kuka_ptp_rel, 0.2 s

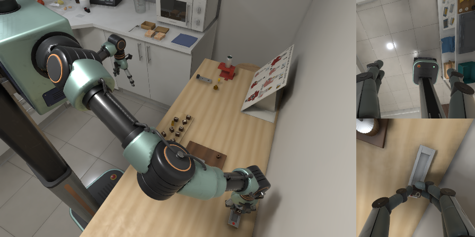R joints -31 74 64 88 -53 23, 264 -717 975, 2 -5 -100, 61 -79 5, 9, tips 0 -14 145, 12 7 144, -12 18 147. L joints 11 -9 93 -9 -104 89, 474 185 989, 0 0 -100, 0 -100 0, 126, tips 0 75 145, 12 -74 147, -12 -74 147. Torso joints 932. Base. Camera -92 -688 1789, 51 40 -76, 64 -76 3

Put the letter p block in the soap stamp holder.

R: PTP_REL {A1 0.64, A2 -0.53, A3 -0.34, A4 -0.61, A5 -0.31, A6 -0.21}
R: GRIP(0.6)
